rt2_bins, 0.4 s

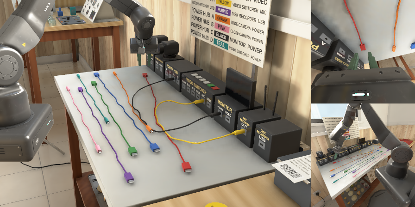R 481 462 72, -1 45 -89, -100 -3 0, 29. Camera 549 -1052 534, -1 92 -40, 100 1 0

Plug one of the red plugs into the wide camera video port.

0 128 131 122 128 128 128 189
